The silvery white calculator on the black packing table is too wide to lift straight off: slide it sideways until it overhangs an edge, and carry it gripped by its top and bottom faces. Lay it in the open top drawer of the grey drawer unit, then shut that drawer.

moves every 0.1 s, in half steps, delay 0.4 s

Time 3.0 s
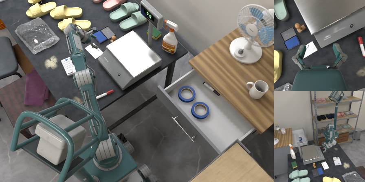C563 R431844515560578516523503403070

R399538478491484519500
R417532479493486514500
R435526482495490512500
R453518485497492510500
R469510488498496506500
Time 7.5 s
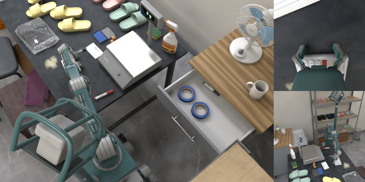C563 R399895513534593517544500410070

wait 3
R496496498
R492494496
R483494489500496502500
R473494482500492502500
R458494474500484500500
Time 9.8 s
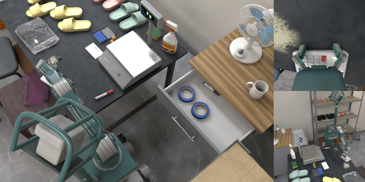C563 R362894490521593531583500444070

R498496494
hold
hold
hold
hold
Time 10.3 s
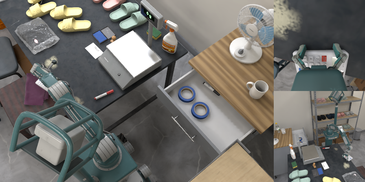C563 R356894483521593531584500445070

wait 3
R504492502
R504484504
R504470504
R502456498500498498500
R495448484500492492500
R486448469499484482500
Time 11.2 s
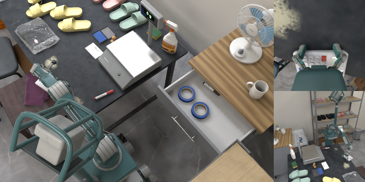C563 R356893483520593531584500445070

R475458451498476472500
R468470438500470464500
R468480436499466456500
R468488438499464452500
R471494446499464452500
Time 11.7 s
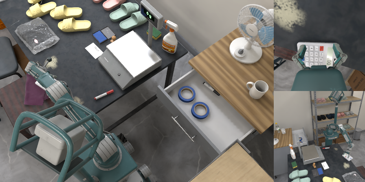C563 R354882479526591533588492453070

R473496453499464452500
R476502461501466450500
R478504467503466450500
R478506471503468450500
R479506475505470450500
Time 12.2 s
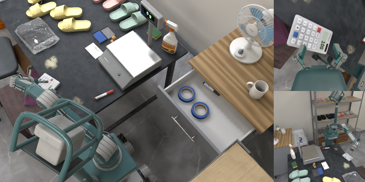C563 R345879463549575545587454483070

R481512481507470448500
R481518487507472448500
R483526491511474447500
R488532495513474447500
R492534500513478453500
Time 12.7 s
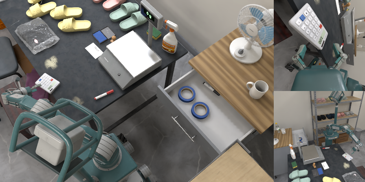C563 R338881455562546564557418504070

R494532504512482461500
R498526504508486471500
R502516502507492482500
R502506502
hold
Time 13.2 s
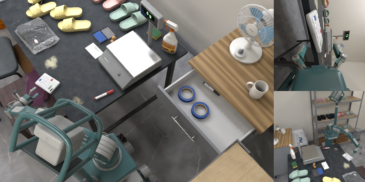C563 R333889454559510580512401503070

hold
hold
R508498508500500500496
R515498517500498500487
R522498529
R524496535500500500488
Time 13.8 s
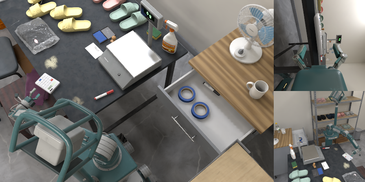C563 R333893455555500584501400500070

R524498533
R520498527500500500493
R515496517
R511496511
R506496506
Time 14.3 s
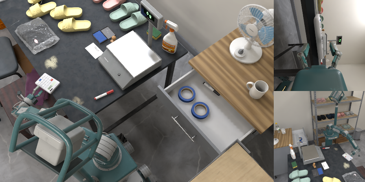C563 R337893460555500584500400500051

hold
hold
R502496498500500500460
R502496498500500500460
R502496500500500500460
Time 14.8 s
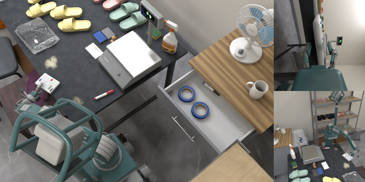C563 R340893465555500584500400500044

R502496500500500500463
hold
hold
R502494500
R502484498
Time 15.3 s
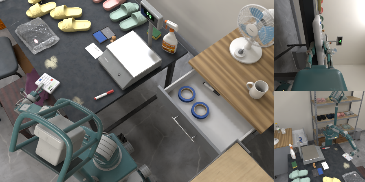C563 R340893465555500584500400500016

R502472496
R500454494
R500442494
R500448496
R500466496
R502482498
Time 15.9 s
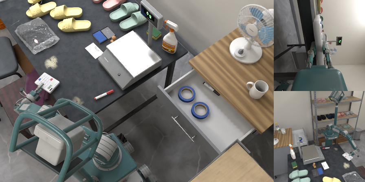C563 R340891465554500584500400500015

hold
hold
hold
R512492503500502500500
R527488508500504500500
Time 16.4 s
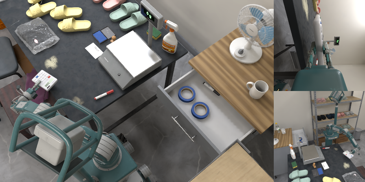C563 R339881463555500584500400500015

R547480517498506500500
R566474526498510500500
R588466533498514502500
R606462536496516502500
R618460535496518502500
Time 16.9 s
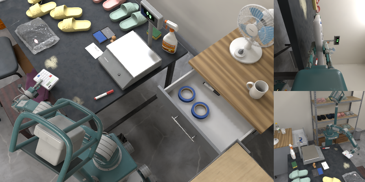C563 R343880465556500583500400500015

R622458533496518502500
R624458529496520502500
R626458525496520502500
R625458521498520502500
R627460517498520502500
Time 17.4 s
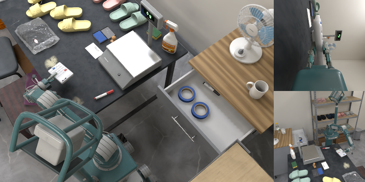C563 R369871474567504574502400503015

R627462513496520504500
R629462511496522504500
R629462507496522504500
R628464503496522502500
R630466498498522504500
